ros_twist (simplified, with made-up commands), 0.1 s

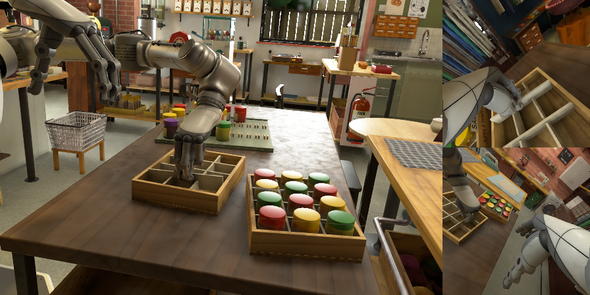R 616 -293 253, 0 0 -100, 100 0 0, 104, tips 9 -10 133, 25 112 135, 6 113 135, -11 113 131. L 736 -82 53, -1 -8 -100, 14 99 -8, 0, tips 17 -43 134, 26 -58 135, 6 -57 134, -11 -46 60. Base. Camera 938 -800 365, -17 93 -32, 98 20 6

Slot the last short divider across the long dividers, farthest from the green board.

right_twist: {linear: {x: 0.000, y: 0.000, z: 0.000}, angular: {x: 0.00, y: 0.00, z: 0.00}}
right_gripper: {position: 0.104}
right_thumb: {thumb_x: 0.000, thumb_y: 0.000, thumb_z: 0.000}
right_index: {index_x: 0.000, index_y: 0.000, index_z: 0.000}
right_middle: {middle_x: 0.000, middle_y: 0.000, middle_z: 0.000}
right_ring: {ring_x: 0.000, ring_y: 0.000, ring_z: 0.000}
left_twist: {linear: {x: 0.007, y: -0.001, z: -0.035}, angular: {x: 0.00, y: 0.00, z: 0.00}}
left_gripper: {position: 0.000}
left_thumb: {thumb_x: 0.000, thumb_y: 0.000, thumb_z: 0.000}
left_index: {index_x: 0.000, index_y: 0.000, index_z: 0.000}
left_middle: {middle_x: 0.000, middle_y: 0.000, middle_z: 0.000}
left_ring: {ring_x: 0.000, ring_y: 0.000, ring_z: 0.000}
cmd_vel: {linear: {x: 0.000, y: 0.000}, angular: {z: 0.00}}
